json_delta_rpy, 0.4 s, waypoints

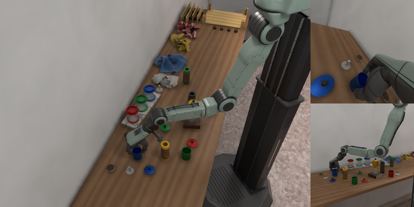R 675 -66 905, 1 0 -100, 98 -21 1, 27, tips 19 23 149, 20 87 150, 8 52 82, -13 48 73. Base. Camera 902 842 2180, -25 -67 -70, -93 38 -3

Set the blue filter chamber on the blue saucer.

{"arm": {"position": {"x": -23.6, "y": -40.9, "z": 52.6}, "grip": 0.11, "thumb": {"thumb_x": 2.0, "thumb_y": 20.8, "thumb_z": -4.0}, "index": {"index_x": 2.9, "index_y": -21.4, "index_z": -5.0}, "middle": {"middle_x": 0.0, "middle_y": 0.1, "middle_z": -4.7}, "ring": {"ring_x": 0.0, "ring_y": 1.6, "ring_z": -3.9}}, "base": {"forward": 0.3, "left": 0.0, "turn_left": 0.0}}
